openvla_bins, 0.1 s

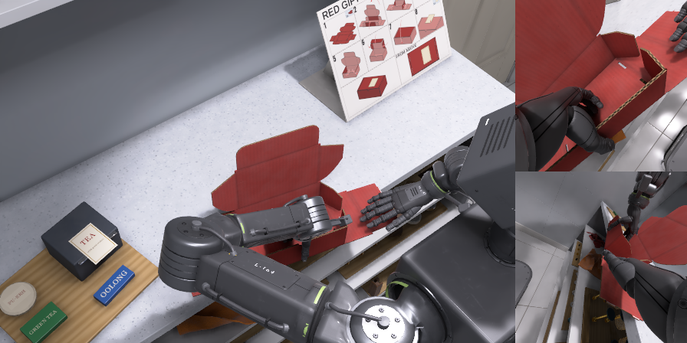R 325 117 1390, -10 62 78, -98 9 -20, 24, tips 46 87 62, 22 118 84, 3 129 86, -15 122 82, -33 103 71. L 95 166 1328, 9 77 63, 36 56 -75, 53, tips 7 -9 104, 19 -75 103, 4 -75 103, -10 -75 103, -23 -77 91. Base. Camera 2021, 1 -61 -79

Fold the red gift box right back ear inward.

123 142 120 129 128 136 74 128 128 128 128 128 128 128 128 128 128 128 128 128 128 128 128 128 128 128 128 128 255 130 129 127 127 125 128 127 127 128 128 126 128 128 129 129 128 128 128
